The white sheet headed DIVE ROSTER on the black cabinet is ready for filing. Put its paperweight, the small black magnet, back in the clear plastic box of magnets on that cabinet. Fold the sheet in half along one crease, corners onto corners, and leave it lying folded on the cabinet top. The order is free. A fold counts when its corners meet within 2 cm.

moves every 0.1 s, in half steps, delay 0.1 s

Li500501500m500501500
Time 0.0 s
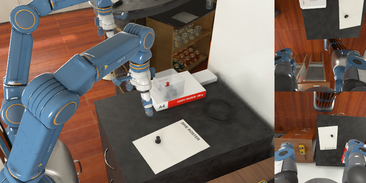C539 R496647433500600500464500593115t500428616i515570617m485570617e447598374 L462641525500600500536500407115t500572616i515429617m485429617e395600489

L502504497t500495500i500506500m500506500
L508512491t500488500i500512500m500512500
L518524481500502500500t500488500i500511500m500511500
L529538472500504500500t500490499i500511499m500511499
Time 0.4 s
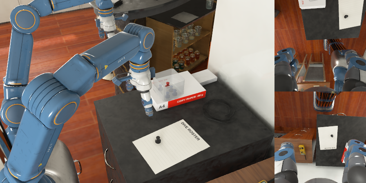C539 R496647433500600500464500593115t500428616i515570617m485570617e447598374 L463643524500600500535500406105t500565617i515438618m485438618e395600489

L539552461500504500500t500490499i500511499m500511499
L546562454500506500500t500489500i500511500m500511500
L551568450500506500500t500488500i500512500m500512500
L552570449500506500500t500488500i500512500m500512500
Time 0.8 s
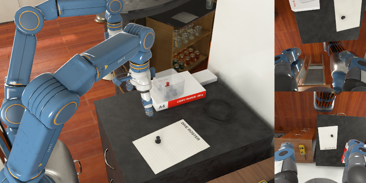C539 R496647433500600500464500593115t500428616i515570617m485570617e447598374 L473655515499600500532500405080t500553616i515450617m485450617e399601489

L552570449501506498500t500488500i500512500m500512500
R498498499 L552568449499506497500t500488500i500512500m500512500
L552568449498506499500t500488500i500512500m500512500
L551570450500506500500t500497499i500503499m500503499
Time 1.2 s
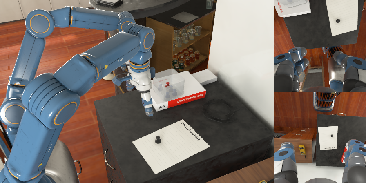C539 R496647433500600500464500593115t500428616i515570617m485570617e447598374 L485671504500600500527500404054t500539616i515463618m485463618e408604488

L552570449501506498500t500489497i500509498m500509498
L552568449501506498500t500496500i500503500m500503500
L552568449500506500500t500492498i500506499m500506499
L551570450498506499500t500500501i500500501m500500501
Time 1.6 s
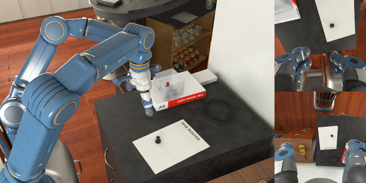C539 R496647433500600500464500593115t500428616i515570617m485570617e447598374 L497687492499600500523501403039t500531615i515469617m485469617e421610486

L549570454499506497500t500495499i500504499m500504499
L544572457501504498500t500502501i500499501m500499501
L536576462500504500500
L529580469e543546493
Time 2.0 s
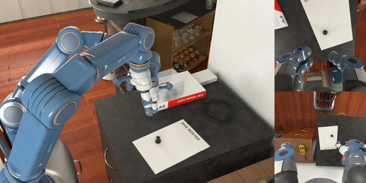C539 R496647433500600500464500593115t500428616i515570617m485570617e447598374 L507703482500600500519500402036t500529615i515471617m485471617e434619482

L522580479e537546499
L515580486
L512570489
L510558490
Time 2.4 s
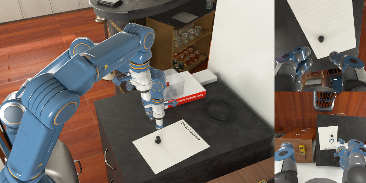C539 R496647433500600500464500593115t500428616i515570617m485570617e447598374 L512721478499600500518500402039t500531616i515470617m485470617e443629481

L505536493
L501514498
hold
hold
